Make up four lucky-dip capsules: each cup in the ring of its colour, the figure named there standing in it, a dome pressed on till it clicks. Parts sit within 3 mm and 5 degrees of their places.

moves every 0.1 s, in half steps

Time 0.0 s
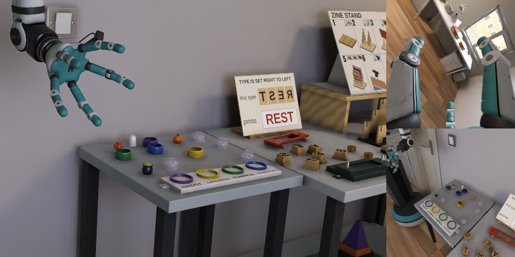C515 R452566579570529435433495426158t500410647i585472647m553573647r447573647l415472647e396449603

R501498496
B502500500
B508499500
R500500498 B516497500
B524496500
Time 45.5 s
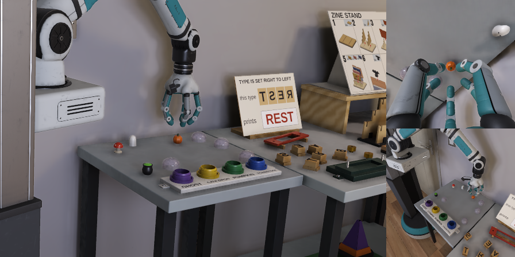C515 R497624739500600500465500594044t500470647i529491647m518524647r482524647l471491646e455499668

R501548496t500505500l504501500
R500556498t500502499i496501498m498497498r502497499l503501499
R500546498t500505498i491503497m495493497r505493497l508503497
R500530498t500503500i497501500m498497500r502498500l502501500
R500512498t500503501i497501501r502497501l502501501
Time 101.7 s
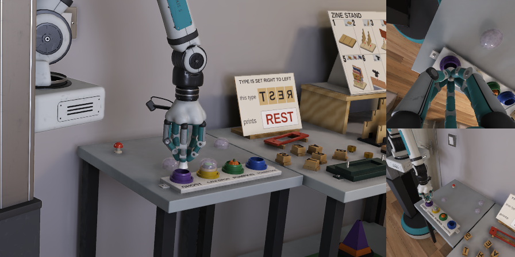C515 R500622646502600500597498525012t500487647i514496647m509512647r492512647l487496647e457469624

R498508498
R496520497
R498526498
R498526498
R498520498
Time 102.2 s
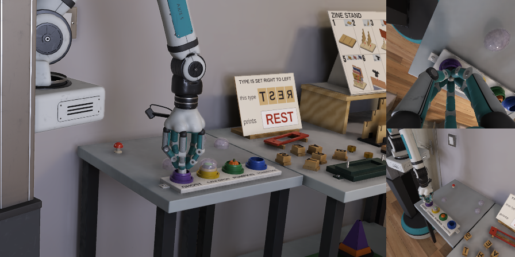C515 R500627646502600500597498525012t500487647i514496647m509512647r492512647l487496647e461472626

R498512498t500507497i492503496m495491495r505494496l508502496
R500506498t500502499i497501499m498497499r502498499l503501499
Rt500499500i501500500m500501500r500501500l499500500
hold
Rm500501499r499501499
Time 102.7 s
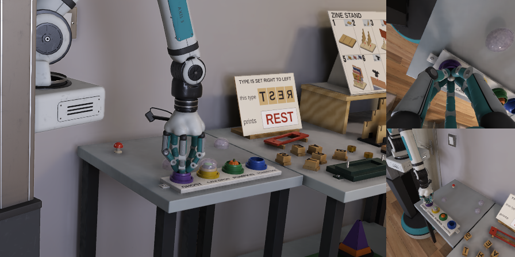C515 R500629646502600500597498525016t500485647i515495647m510513648r491513647l486496647e462474627

Rt500499499i501500499m501500499l499500499
Rt500497499i503499499m502502499r498502499l497499499
R498496498t500493499i506498499m504505499r496505500l493498499
Rt500492500i507497500m504506499r495506500l492497500
R498496498m503505500
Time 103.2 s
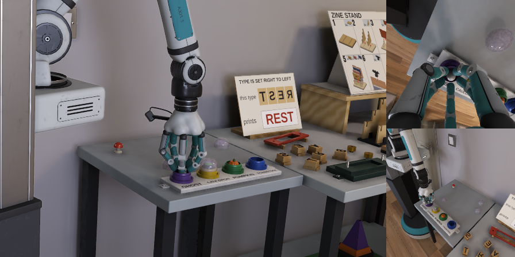C515 R500629646502600500597498525028t500478646i521493646m513518646r487518646l479494646e462473626

Rr498502500
Ri501500500m500501500
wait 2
R495484503t500496500i503499500m502503500r498503500l497499500
R489470512t500493500i507498500m504506500r496506500l494498500
R470468537t500493500m505506500l493498500
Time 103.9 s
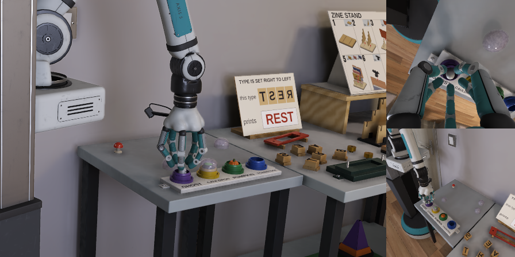C515 R499626647502600500597498525037t500473647i525492646m515522646r484521646l475492646e459471626

R449474561l495498500
R435482576500500502500
R432488582
R432492582
R432494582
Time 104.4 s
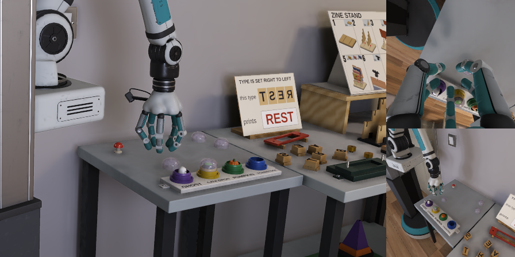C515 R485622665502600500597499525047t500469647i530491646m519526646r482525646l470490646e448469634

R431496584502502502500
R431498584
R431498584
R430498581
R432498580502500502500
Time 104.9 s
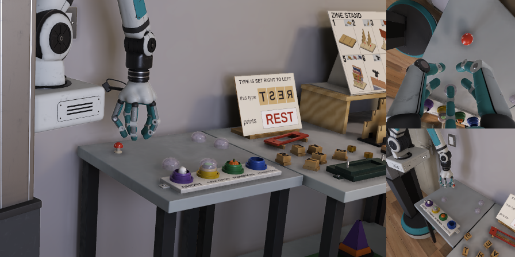C515 R465621690501600500597499525047t500468647i530491646m519526646r482525646l470490646e439471644

R437500575
R453502560
R468504538
R484502517
hold
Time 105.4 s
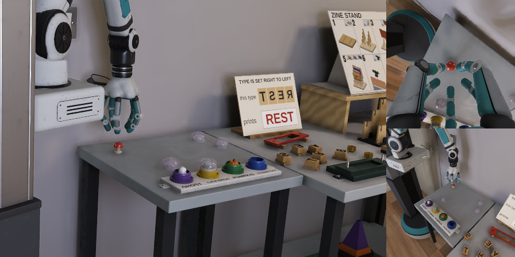C515 R454622704500600500597500524047t500468647i530491646m519526646r482525646l470490646e434474651

hold
hold
hold
R500498498
R500500498t500502500i499500500m499499500l501501500
R500510498t500505500i495501500m497497500r502497500l504502500
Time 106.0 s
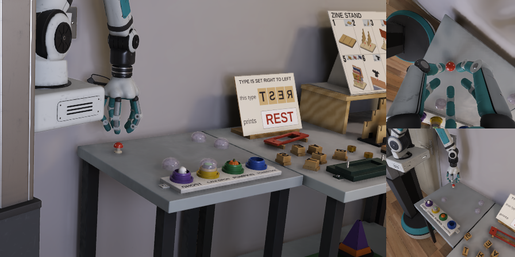C515 R454622704500600500597500525047t500469647i530491646m519526646r482525646l470490646e434474651

R501524496t500505500
R501540496i496501500m498496500r502497500l504501500
R500548498t500502499i497501499m499498499l503501499
R500542498t500506498i492503497m495493497r505494497l508502497
R500526498t500503500i498501500m499498500r501499500l502500500
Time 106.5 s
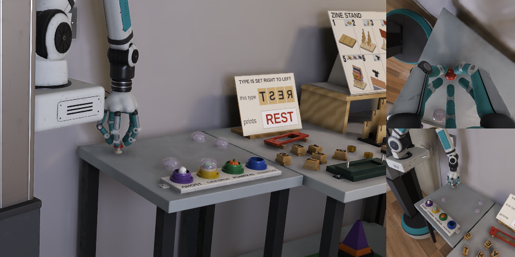C515 R454633704500600500597500525032t500477645i522493645m514520645r486520645l477493645e437480658

R499510496t500503501i497501501m499498501r502498501l503501501
Rt500502501i499500502m499499502r501499502
Rt500504501i497501501m498498501r502497501l503501501
Rt500505500i495502500m497496500r503496500l504501500
Rt500505500i495502500m497496500r503495500l505502500
